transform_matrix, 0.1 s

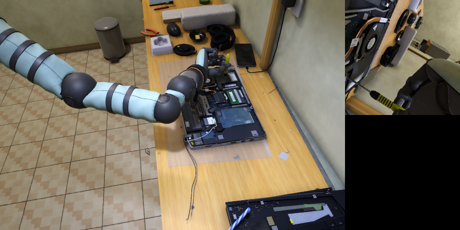R 710 -10 123, 95 24 -18, -25 97 -2, 4, tips 15 36 124, 21 55 125, 5 55 125, -12 43 56, -28 40 51. Base. Camera 495 -667 610, 2 69 -73, 99 -12 -8
matrix: -0.167 -0.252 0.953 0.710 -0.066 0.967 0.245 -0.010 -0.984 -0.022 -0.178 0.123; gripper: 0.004; thumb: 0.015 0.036 0.124; index: 0.021 0.055 0.125; middle: 0.005 0.055 0.125; ring: -0.012 0.043 0.056; little: -0.028 0.040 0.051
base: 0.000 0.000 0.000

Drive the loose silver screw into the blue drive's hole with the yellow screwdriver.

matrix: -0.169 -0.251 0.953 0.710 -0.067 0.968 0.243 -0.009 -0.983 -0.022 -0.180 0.123; gripper: 0.000; thumb: 0.019 0.069 0.108; index: 0.019 0.037 0.116; middle: 0.005 0.040 0.117; ring: -0.012 0.043 0.057
